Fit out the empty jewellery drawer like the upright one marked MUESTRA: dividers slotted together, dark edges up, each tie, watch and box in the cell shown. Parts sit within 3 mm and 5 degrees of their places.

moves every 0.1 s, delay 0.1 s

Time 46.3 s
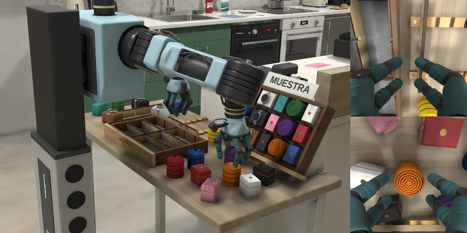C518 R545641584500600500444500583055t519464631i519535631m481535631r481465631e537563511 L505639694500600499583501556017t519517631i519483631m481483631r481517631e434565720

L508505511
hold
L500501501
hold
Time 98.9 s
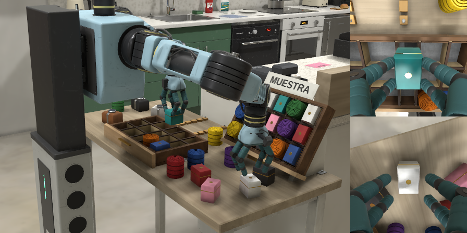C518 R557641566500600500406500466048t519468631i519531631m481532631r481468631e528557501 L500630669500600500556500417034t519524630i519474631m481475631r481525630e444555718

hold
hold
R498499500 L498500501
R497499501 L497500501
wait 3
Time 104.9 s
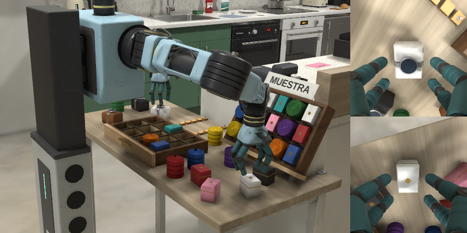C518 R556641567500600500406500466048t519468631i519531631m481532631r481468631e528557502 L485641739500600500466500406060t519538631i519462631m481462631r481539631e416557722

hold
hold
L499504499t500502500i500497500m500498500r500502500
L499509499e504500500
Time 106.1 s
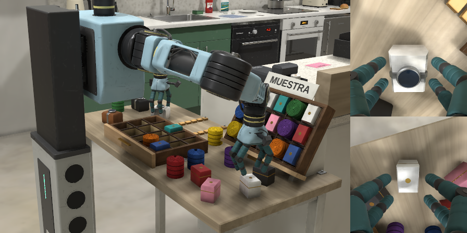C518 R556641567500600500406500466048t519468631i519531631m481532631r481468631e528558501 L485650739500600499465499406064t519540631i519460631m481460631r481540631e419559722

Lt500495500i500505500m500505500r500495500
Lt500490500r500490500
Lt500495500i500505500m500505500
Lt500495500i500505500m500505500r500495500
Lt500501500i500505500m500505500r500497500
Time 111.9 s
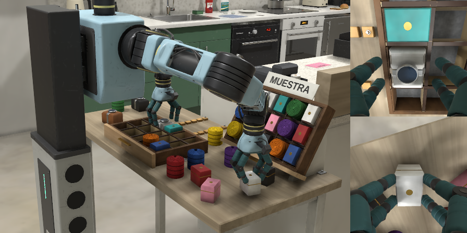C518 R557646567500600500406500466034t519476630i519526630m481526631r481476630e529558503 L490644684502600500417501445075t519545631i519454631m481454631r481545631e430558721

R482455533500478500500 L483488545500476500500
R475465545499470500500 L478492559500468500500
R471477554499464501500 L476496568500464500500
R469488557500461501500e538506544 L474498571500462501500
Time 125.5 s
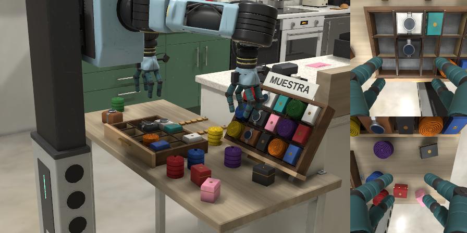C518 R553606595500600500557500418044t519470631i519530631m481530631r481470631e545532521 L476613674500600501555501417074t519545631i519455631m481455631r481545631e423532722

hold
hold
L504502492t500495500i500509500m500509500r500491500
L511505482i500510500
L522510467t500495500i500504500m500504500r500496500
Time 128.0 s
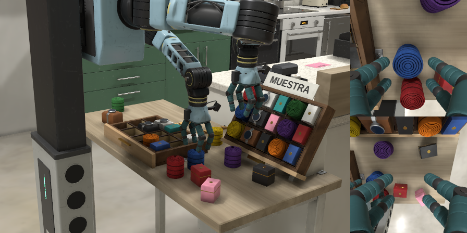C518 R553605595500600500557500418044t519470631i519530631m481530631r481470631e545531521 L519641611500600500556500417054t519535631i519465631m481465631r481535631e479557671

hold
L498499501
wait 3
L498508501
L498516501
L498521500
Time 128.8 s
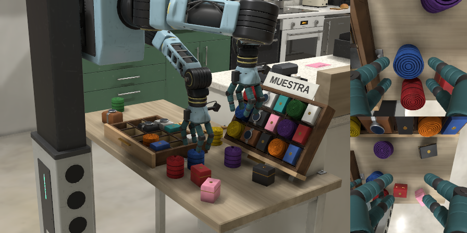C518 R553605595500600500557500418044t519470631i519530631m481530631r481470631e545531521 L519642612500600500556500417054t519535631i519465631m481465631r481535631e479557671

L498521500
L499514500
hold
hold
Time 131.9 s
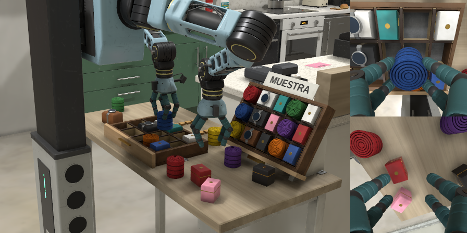C518 R527629586500600500597500523051t519466631i519534631m481534631r481467631e543539520 L490628654501600500556499417036t519526630i519473631m481473631r481527631e451542713

R485530495500482501500 L453500566e422481521
R491521497 L455501562e419487513
R496512498500496500500 L459501557e424493504
R498505499 L465503546
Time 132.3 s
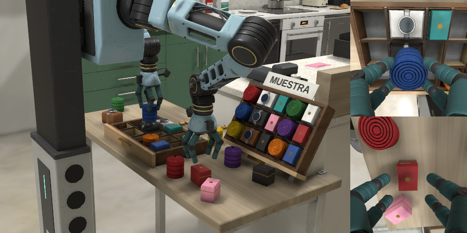C518 R521639584500600500588500547051t519466631i519534631m481534631r481467631e545543525 L475628676501600500556499417036t519526630i519473631m481473631r481527631e426536721

L474504534
L483504522
hold
L496501504
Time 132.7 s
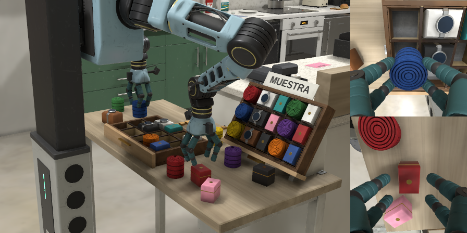C518 R521641584500600500587500548051t519466631i519534631m481534631r481467631e545544525 L466629689501600500556500417036t519526630i519473631m481473631r481527631e409535721

hold
hold
hold
hold
hold
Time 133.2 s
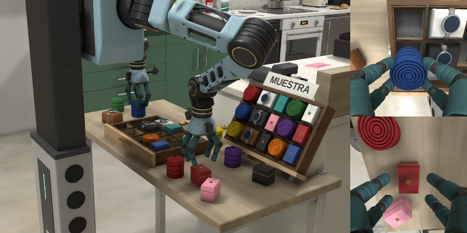C518 R521641584500600500588500548051t519466631i519534631m481534631r481467631e545544525 L465629690500600500556500417036t519526630i519473631m481473631r481527631e407535721

L500500499
hold
hold
L500499499
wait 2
R500504499 L499505499
R500509498501501500500 L499512499
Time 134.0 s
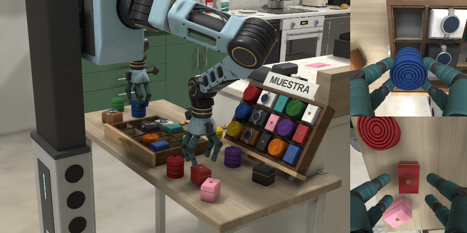C518 R521641584500600500588500548051t519466631i519534631m481534631r481467631e545544525 L466629690500600500556500417036t519526630i519473631m481473631r481527631e408535721

R500516498 L499522498e510511500
R499520499 L500529499e512514500
R500520499 L500531499e513516499
R499516499 L499529499500500500500
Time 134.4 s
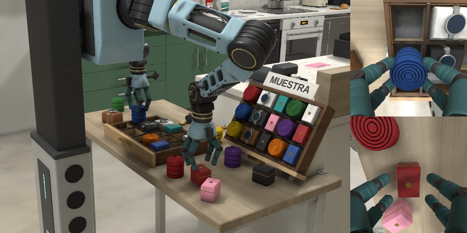C518 R521645584500600500588500548051t519466631i519534631m481534631r481467631e545545526 L466635690500600500556500417036t519526630i519473631m481473631r481527631e410537721

R499509499 L499523499
R499504499 L499517499
hold
L499504500
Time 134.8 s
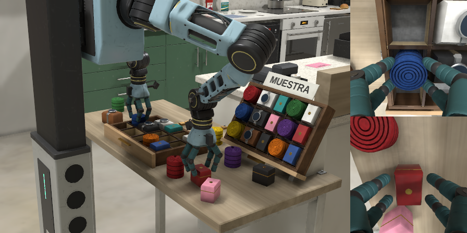C518 R521649584500600500588500548051t519466631i519534631m481534631r481467631e545547528 L466644690500600500556500417036t519526630i519473631m481473631r481527631e414542720

hold
hold
hold
Rt500505500i500495500m500495500r500505500 Lt500490498i500517495m500518495r500483495
Lt500497500i500506499m500506499r500494499
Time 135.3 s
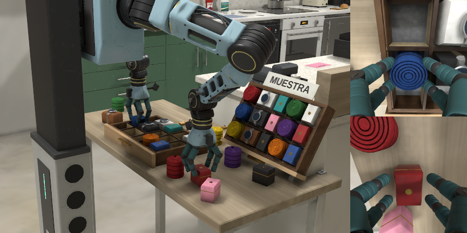C518 R521649584500600500588500548051t519466631i519534631m481534631r481467631e545547528 L466645690500600500556500417036t519526630i519473631m481473631r481527631e415542720

Rt500505500i500495500m500495500r500505500 Lt500501500i500499500m500499500r500501500
Rt500505500i500494500m500495500r500505500 Lt500503500i500497500m500497500r500503500
Rt500505500i500494500m500494500r500505500 Lt500503500i500497500m500497500r500503500
Rt500504499i500493498m500493498r500507498
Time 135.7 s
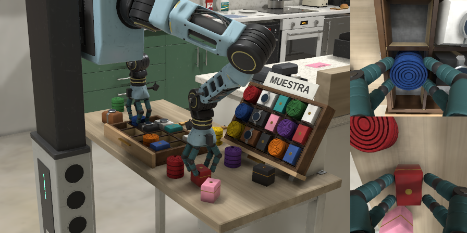C518 R521649584500600500588500548041t519472631i519529631m481529631r481472631e545547528 L466645690500600500556500417041t519528631i519471631m481471631r481529631e415542720

Rt500515495i500477492m500477492r500523492 Lm500498500
Rt500524491i500464484m500465484r500536484 Li500499500m500499500
Rt500523491i500465484m500465484r500535484 L499499499i500499500m500499500
Rt500521492i500467485m500467486r500532486 L499495499t499501500i500498500m500499500r500501500
Rt500519493i500469487m500469487r500530487 L499489499t499502500
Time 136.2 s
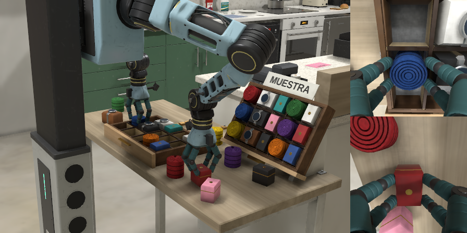C518 R521649584500600500588500548034t519476630i519525631m481525631r481476631e545547528 L466645690500600500556500417045t519530631i519469631m481469631r481531631e415542720

Rt500518494i500470488m500470488r500529488 L500485499m500499500
Ri500471488m500471488r500528488 L499484500
Rm500472489r500528489 L499488500
Rt500517494i500472489r500527489
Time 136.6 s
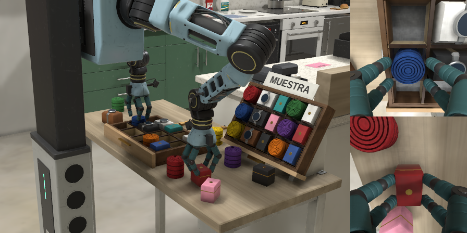C518 R521649584500600500588500548034t519476630i519525631m481525631r481476631e545547528 L466641690500600500556500417048t518532631i519468631m481468631r481531631e413540721

hold
hold
L500500499
hold
R499495500 L496499503500499500500t500512500i500488500m500488500r500513500
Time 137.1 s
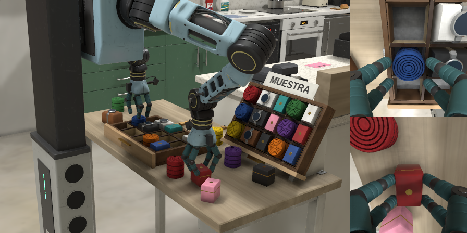C518 R521649584500600500588500548034t519475630i519525631m481525631r481476631e545547528 L466640690500600500556500417048t518532631i519468631m481468631r481531631e412540721

R499486500 L489497510500498500500t500517500i500483500m500483500r500517500
R498472503500502500500 L478496522500495500500t500514500i500485500
R496457508500507500500 L465496534500491500500
R492451517500515500500 L454497545500488500500
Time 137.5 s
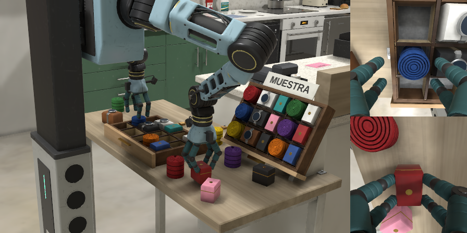C518 R521646584500600501588500547034t519475630i519525631m481525631r481476631e545546527 L463639693500600500558500418075t518546631i519455631m481455631r481545631e408539720

R488455529500525500500 L447499553500486500500
R484467539499532500500 L446501554500486500500
R482481546499538500500 L450502550500487500500
R481490550500540500500e511519554 L459504541500489500500
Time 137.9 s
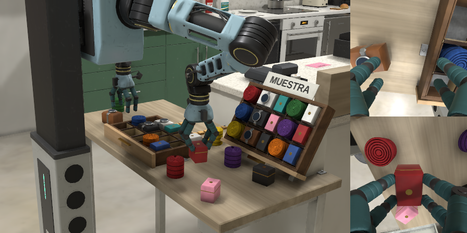C518 R518631592500600501597500526034t519475630i519525631m481525631r481476631e547543529 L448639708500600500569500427080t518548631i519452631m481452631r481548631e390534715

R480496550500542500500 L470506530500492501500
R480498550501542500500 L481506518501495501500
R479499550501542500500 L490504509
R480499550501542500500 L495502503501499500500
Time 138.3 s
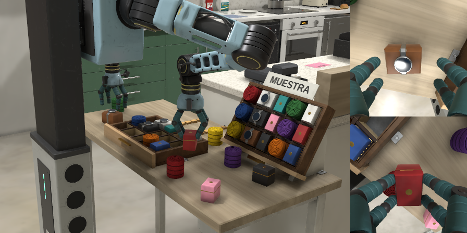C518 R512629608500600499598499480034t519475630i519525631m481525631r481476631e550550546 L437640720500600499576499435080t518548631i519452631m481452631r481548631e383532711

R480499550501542500500 L498500500
R481500546501539500500
R483501541501535500500
R486502533501529500500
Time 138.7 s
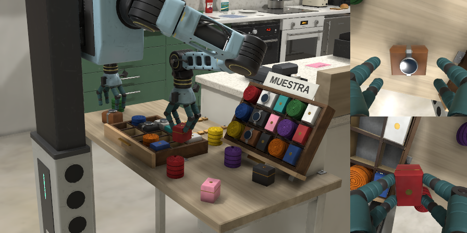C518 R506629625500600499578499438034t519475630i519525631m481525631r481476631e546558562 L435641721500600500576500436080t518548631i519452631m481452631r481548631e382532711

R490504524500522500500
R493504515501514500500
hold
R499500502501503499500
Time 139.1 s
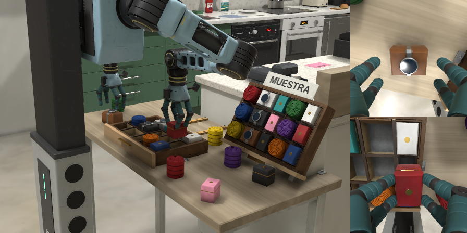C518 R502630635500600499558499419034t519476630i519525631m481525631r481476631e542563571 L435641721500600500576500436080t518548631i519452631m481452631r481548631e382532711

hold
hold
hold
hold
hold
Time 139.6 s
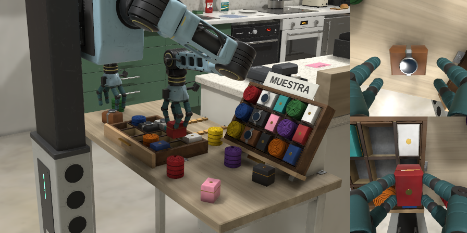C518 R502630636500600500556499417034t519476630i519525631m481525631r481476631e542563572 L435641721500600500576500436080t518548631i519452631m481452631r481548631e382532711

R500500498
hold
R501500498
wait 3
R499506499 L500504498
R499513499 L500510498
R499523499 L500517498
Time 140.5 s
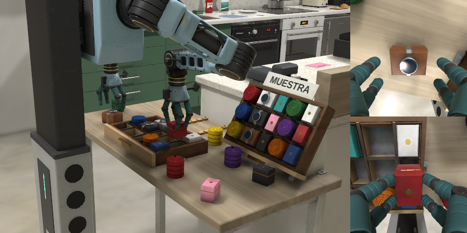C518 R502631635500600500556499417034t519476630i519525631m481525631r481476631e542563571 L435641721500600500576500436080t518548631i519452631m481452631r481548631e383532711

R500529499 L500521499
R500531498 L499520499
R500529498 L500516499
R499523498 L500510498
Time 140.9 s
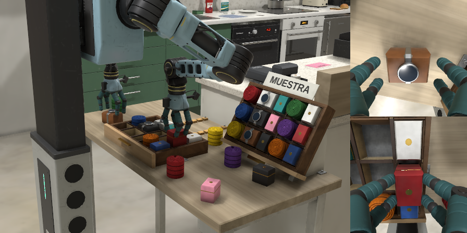C518 R502638636500600499556499417034t519476630i519525631m481525631r481476631e540566572 L436647721500600500576500436080t518548631i519452631m481452631r481548631e387534714

R499517499t500517495i500471488r500528489
R499510499
hold
hold
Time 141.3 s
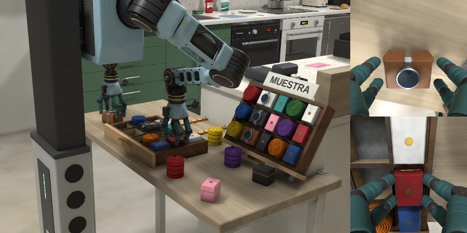C518 R502646636500600499556499417034t519475630i519525631m481525631r481476631e538569572 L436650721500600500576500436080t518548631i519452631m481452631r481548631e389535714

hold
Rt500513497i500478493m500479493r500521493 Lt500494500i500505500m500505500r500494500
Rt500504499i500492498m500493498r500507498
Rt500499500i500501500m500501500r500499500 Lt500494500i500505500m500505500r500494500
Rt500497500i500503500m500503500r500497500 Lt500494500i500505500m500505500r500494500
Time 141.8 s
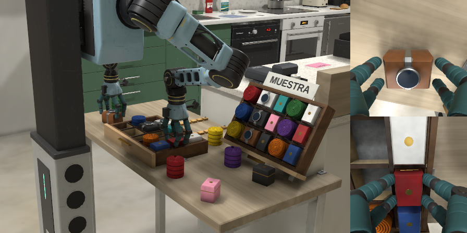C518 R502646635500600499556499417034t519475630i519525631m481526631r481475631e538569572 L436650721500600500576500436076t518545631i519453631m481453631r481546631e389535714

Rt500495500i500505500m500505500r500495500 Li500505500m500505500
Rt500487500i500512500m500512500r500487500 Lt500499500i500501500m500501500r500499500
Rt500489500 Lt500488500i500518499m500518499r500482499
Rt500493500i500508500m500507500r500492500 Lt500477496i500535493m500535493r500466493
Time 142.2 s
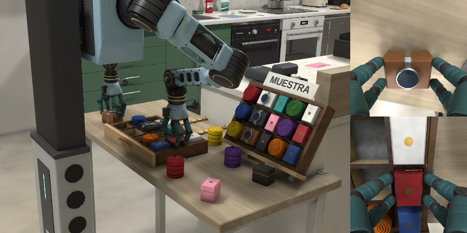C518 R502646635500600500556499417046t519469631i519531631m481531631r481469631e538569572 L436650721500600500576500436067t518540631i519457631m481457631r481541631e389535714

Ri500503500 Lt500471493i500544487m500544487r500457487
Lt500476495i500537491m500537491r500464490
R500498499 L499498499t500483497i500528495m500528495r500473494
R500491499 L499490499t500489499i500520498m500519498r500482498
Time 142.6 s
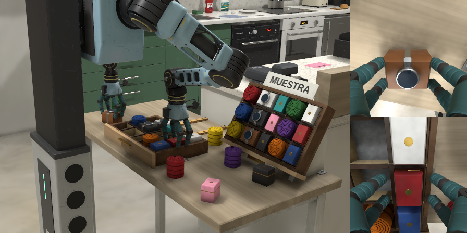C518 R502646635500600499556499417061t519462631i519538631m481538631r481462631e538569572 L436650721500600500576500436061t518537631i519460631m481460631r481537631e389535714

R501483498500501501500 L500480498t500493500i500514499m500513499r500488499
R505479495500506501500 L503465492t500496500i500510499m500509499r500492499
R511481490500514500500 L507454484500502500500t500496500i500508500m500507500r500493500
R519486484500524500500 L514452470500504500500t500494499i500510499m500510499r500490499
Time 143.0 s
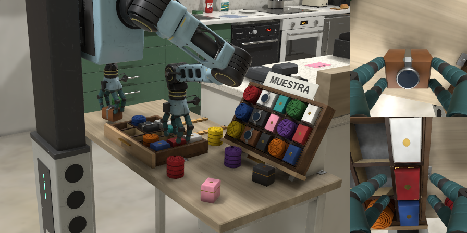C518 R503642635500600500553500415061t519462631i519538631m481538631r481462631e539567571 L436643720500600500576500436063t518539631i519459631m481459631r481539631e385533713

R526491479500532500500 L521459455500506500500t500490499i500516499m500515499r500485498
R531496477500538500500 L527472443500508500500t500487499i500520498m500520498r500481497
R533498476500540500500 L530484435500509500500t500488499r500481497
R534499476500541500500 L532492432500510500500t500489499i500518498m500518498r500483498
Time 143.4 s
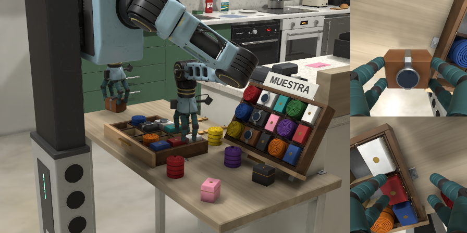C518 R511639629499600500520500402061t519462631i519538631m481538631r481462631e542566562 L442631706500600500572500430063t518538631i519459631m481459631r481538631e380530710

R534500475500541500500 L532496431500509500500t500491499i500516498m500515498r500485498
R533500475500542500500 L532498431499509500500t500492500i500514499m500513499r500487499e557520524
R533500474500542500500 L531499432499509500500t500493500i500513499m500512499r500489499
R533500474499542500500 L529500438499509500500i500512499
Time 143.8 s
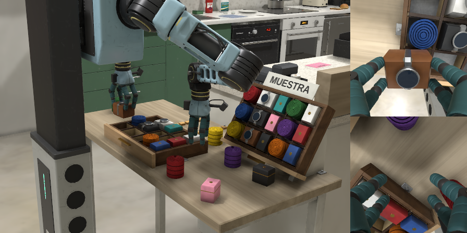C518 R522639621499600500473500404061t519462631i519538631m481538631r481462631e543565551 L453630684500600500564500423063t518538631i519459631m481459631r481539631e393536716

R534500475499541499500 L524501446500508500500i500513499r500488499
R533500475500541499500 L519502458500506499500t500490499i500516498m500515498r500485498
R533500476500541499500 L512503470500504499500t500489499i500517498m500517498r500483498
R532500475500541500500 L506503483
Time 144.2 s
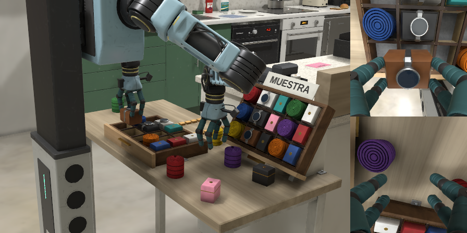C518 R533639613499600500432500426061t519462631i519538631m481538631r481462631e542563541 L461631667500600501557501418063t518539631i519459631m481460631r481539631e414543720

R533499475500541500500
R533499475500541500500e499489480 Lt500490499i500515499m500515499r500485498
R533499476500541499500
R533500476500541499500 L500499500499500500500t500491499i500514499m500513499r500486499
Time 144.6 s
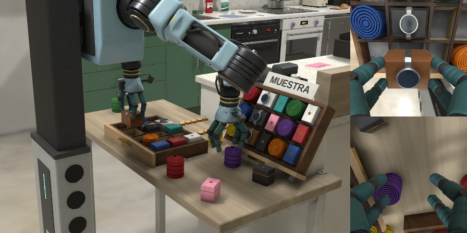C518 R544639605499600501406500465061t519462631i519538631m481538631r481462631e541561532 L462631664500600501557500417063t518539631i519459631m481460631r481539631e419546720

R533500476500541500500 Lt500492499r500487499
R533500475500541500500 Li500513499
R533499475500541500500 Lm500513499
R533500475499541499500
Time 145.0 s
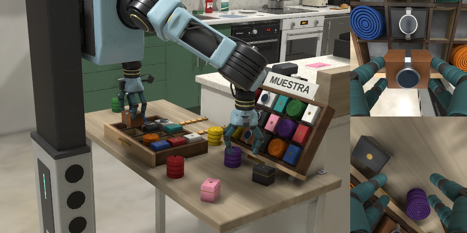C518 R555639597500600501401500511061t519462631i519538631m481538631r481462631e540557527 L462631664500600500557500418063t518539631i519459631m481460631r481539631e419546720

R532500476499541499500
R529501478500537499500
R525503481500532500500
R519505485500525500500
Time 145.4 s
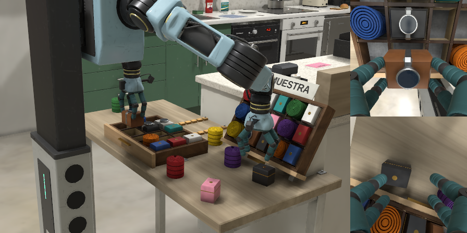C518 R566639589500600500415500553061t519462631i519538631m481538631r481462631e539556523 L462631664500600500557500417063t518539631i519459631m481459631r481539631e419546720

R513507489500517500500
R507505494500510499500
hold
hold
